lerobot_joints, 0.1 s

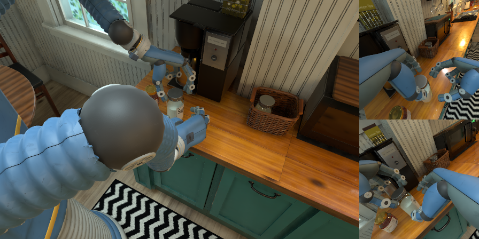R joints 112 -4 25 103 152 -45 -125, 666 181 1025, 1 85 -53, 100 -1 0, 89, tips 27 17 198, 42 133 199, 11 133 199, -18 65 106. L joints 123 53 43 123 47 44 -76, 666 262 1089, 12 -28 -95, -99 -15 -8, 81, tips 27 -22 198, 42 -128 199, 11 -128 199, -18 -65 106. Torso joints 381. Camera 449 -438 1768, 21 62 -76, 96 -29 3
{"right_j1.pos": 112.4, "right_j2.pos": -3.8, "right_j3.pos": 24.7, "right_j4.pos": 102.7, "right_j5.pos": 151.7, "right_j6.pos": -44.6, "right_j7.pos": -125.0, "right_grip.pos": 58, "right_thumb_x.pos": 26.6, "right_thumb_y.pos": 17.5, "right_thumb_z.pos": 197.9, "right_index_x.pos": 41.7, "right_index_y.pos": 132.9, "right_index_z.pos": 199.3, "right_middle_x.pos": 11.0, "right_middle_y.pos": 132.6, "right_middle_z.pos": 199.4, "right_ring_x.pos": -18.5, "right_ring_y.pos": 64.9, "right_ring_z.pos": 106.0, "left_j1.pos": 123.4, "left_j2.pos": 53.2, "left_j3.pos": 42.9, "left_j4.pos": 122.6, "left_j5.pos": 46.9, "left_j6.pos": 43.7, "left_j7.pos": -75.7, "left_grip.pos": 52, "left_thumb_x.pos": 26.6, "left_thumb_y.pos": -21.5, "left_thumb_z.pos": 198.1, "left_index_x.pos": 41.9, "left_index_y.pos": -127.9, "left_index_z.pos": 199.5, "left_middle_x.pos": 11.3, "left_middle_y.pos": -128.1, "left_middle_z.pos": 199.4, "left_ring_x.pos": -18.4, "left_ring_y.pos": -64.7, "left_ring_z.pos": 106.4, "t1.pos": 381.1}

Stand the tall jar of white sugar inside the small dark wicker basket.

{"right_j1.pos": 113.6, "right_j2.pos": 1.0, "right_j3.pos": 23.5, "right_j4.pos": 105.1, "right_j5.pos": 146.3, "right_j6.pos": -44.0, "right_j7.pos": -123.6, "right_grip.pos": 58, "right_thumb_x.pos": 26.4, "right_thumb_y.pos": 17.1, "right_thumb_z.pos": 197.9, "right_index_x.pos": 41.6, "right_index_y.pos": 133.1, "right_index_z.pos": 199.3, "right_middle_x.pos": 11.0, "right_middle_y.pos": 132.8, "right_middle_z.pos": 199.4, "right_ring_x.pos": -18.5, "right_ring_y.pos": 64.9, "right_ring_z.pos": 106.1, "left_j1.pos": 118.4, "left_j2.pos": 58.0, "left_j3.pos": 46.7, "left_j4.pos": 125.3, "left_j5.pos": 38.5, "left_j6.pos": 46.3, "left_j7.pos": -62.5, "left_grip.pos": 52, "left_thumb_x.pos": 26.4, "left_thumb_y.pos": -21.8, "left_thumb_z.pos": 198.1, "left_index_x.pos": 41.8, "left_index_y.pos": -128.1, "left_index_z.pos": 199.5, "left_middle_x.pos": 11.5, "left_middle_y.pos": -127.5, "left_middle_z.pos": 199.8, "left_ring_x.pos": -18.4, "left_ring_y.pos": -64.5, "left_ring_z.pos": 105.9, "t1.pos": 381.2}
